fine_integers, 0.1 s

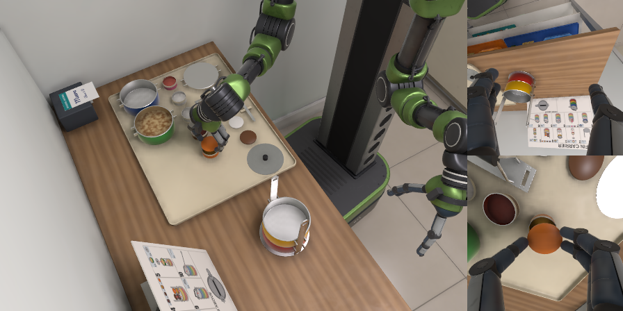R 525 -67 73, -2 1 -100, -39 92 2, 46, tips 0 -33 145, 12 29 146, -12 30 147. L 343 477 203, 38 -19 -91, 45 89 0, 126, tips 0 75 145, 12 -74 147, -12 -74 147. Base. Camera 879 571 1139, -30 -44 -85, -79 62 -4
52520,-6740,7332,6259,-30653,-213,4604,0,-3335,14526,1152,2936,14634,-1151,3021,14687,34339,47686,20308,6327,26395,-1395,12610,0,7518,14543,1151,-7408,14653,-1152,-7407,14654,0,0,0

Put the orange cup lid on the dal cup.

53217,-6946,7340,6281,-30699,-169,3113,0,-2933,14418,1152,2594,14560,-1151,2799,14649,34303,47684,20311,6329,26390,-1380,12610,0,7519,14542,1152,-7410,14652,-1151,-7410,14652,-4,24,3
